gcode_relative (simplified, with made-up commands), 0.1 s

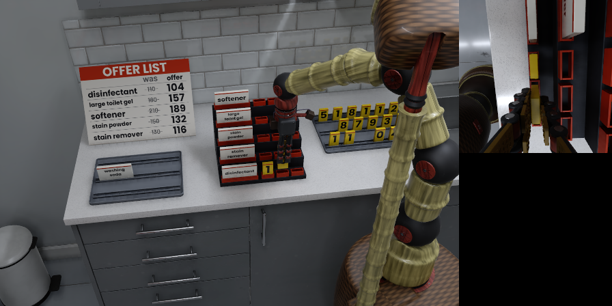R 508 122 107, 1 0 -100, 94 -35 1, 11. Base. Camera -540 814 1142, 70 -33 -63, -45 -89 -3

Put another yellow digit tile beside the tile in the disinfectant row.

G91 G1 X0.6 Y-0.5 Z-4.3 A0.0 B0.0 C0.0 S0.1
